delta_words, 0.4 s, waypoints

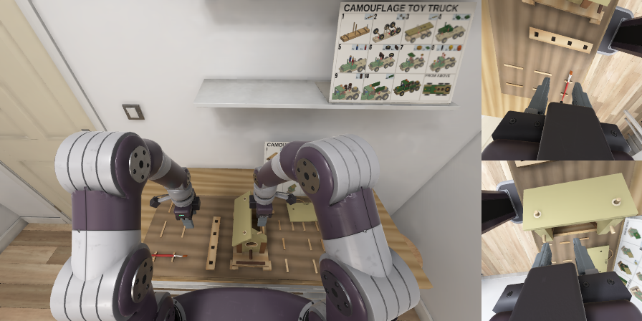R 75 626 360, 0 100 0, -2 0 100, 44. L -182 626 352, 0 100 0, 2 0 -100, 44. Base. Camera 868, 0 69 73, 100 0 0

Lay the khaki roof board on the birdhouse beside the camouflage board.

R right 1 L right 1 B501373500
